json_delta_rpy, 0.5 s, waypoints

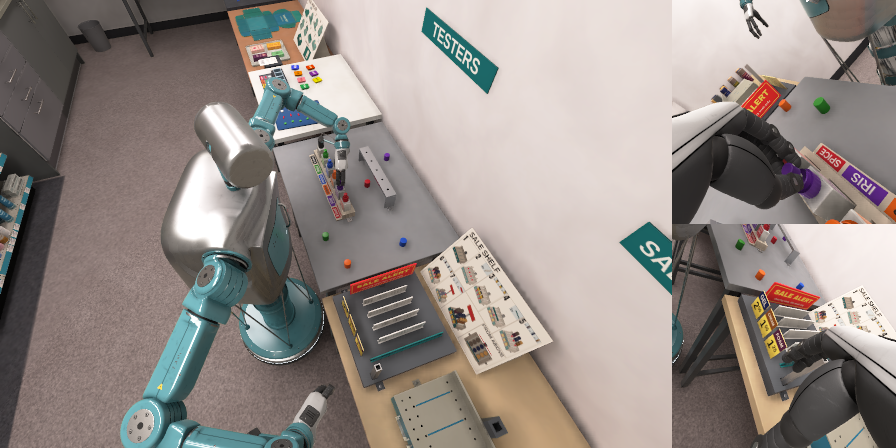R 279 -485 188, 0 0 -100, 51 86 0, 96, tips 15 -12 123, 24 105 124, 4 106 125. L 322 363 119, 0 -18 -98, -12 98 -18, 4, tips 16 -39 123, 24 -58 125, 6 -57 124. Base. Camera 355 -535 1114, -4 56 -83, 100 4 -2

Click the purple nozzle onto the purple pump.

{"right": {"position": {"x": 0.9, "y": 0.5, "z": 0.3}, "rotation": {"roll": 0.0, "pitch": 0.0, "yaw": -0.1}, "thumb": {"thumb_x": -0.1, "thumb_y": 0.0, "thumb_z": 0.0}, "index": {"index_x": -0.8, "index_y": 0.3, "index_z": -0.1}, "middle": {"middle_x": -0.1, "middle_y": 0.0, "middle_z": 0.0}}, "left": {"position": {"x": -1.1, "y": 0.6, "z": -19.7}, "rotation": {"roll": -1.5, "pitch": 0.0, "yaw": 0.1}, "grip": 0.00, "thumb": {"thumb_x": 1.7, "thumb_y": -20.4, "thumb_z": -8.3}, "index": {"index_x": -1.9, "index_y": 10.3, "index_z": -3.6}, "middle": {"middle_x": -0.3, "middle_y": 8.6, "middle_z": -3.5}}, "base": {"forward": 0.1, "left": -0.1, "turn_left": 0.0}}
